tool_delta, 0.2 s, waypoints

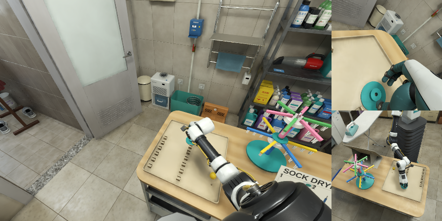R 165 727 574, 0 100 -1, -10 1 100, 38, tips 15 20 124, 24 73 126, 6 73 126, -10 40 66, -22 39 60. Base. Head -30 42. Camera 790, 0 67 74, 100 0 0

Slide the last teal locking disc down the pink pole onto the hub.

R500499504499500499499t499500500m500500500r500500500l500500500 B501500501
